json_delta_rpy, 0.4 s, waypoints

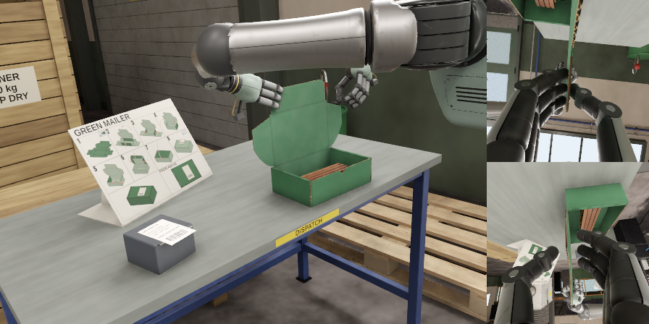R 648 -209 225, -2 64 -77, -100 0 3, 26, tips 0 -22 145, 23 21 146, 0 21 146, -23 21 147. L 651 87 283, -2 -90 -43, 100 0 -4, 0, tips 0 8 145, 23 -7 147, 0 -7 147, -23 -7 146. Base. Camera -347 906 541, 78 -54 -33, -59 -80 -8

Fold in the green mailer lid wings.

{"right": {"position": {"x": -0.4, "y": 0.0, "z": 0.3}, "thumb": {"thumb_x": 0.0, "thumb_y": 0.1, "thumb_z": 0.1}, "index": {"index_x": 0.0, "index_y": 0.2, "index_z": 0.1}, "middle": {"middle_x": 0.0, "middle_y": 0.2, "middle_z": 0.1}, "ring": {"ring_x": 0.0, "ring_y": -0.4, "ring_z": 0.1}}, "left": {"position": {"x": -18.1, "y": -0.4, "z": -2.7}, "rotation": {"roll": -0.1, "pitch": -23.2, "yaw": -0.1}, "thumb": {"thumb_x": 0.0, "thumb_y": -20.3, "thumb_z": -11.5}, "index": {"index_x": 0.0, "index_y": 12.7, "index_z": -5.9}, "middle": {"middle_x": 0.0, "middle_y": 11.7, "middle_z": -5.8}, "ring": {"ring_x": 0.0, "ring_y": 9.4, "ring_z": -4.6}}, "base": {"forward": 0.1, "left": 0.0, "turn_left": 0.0}}
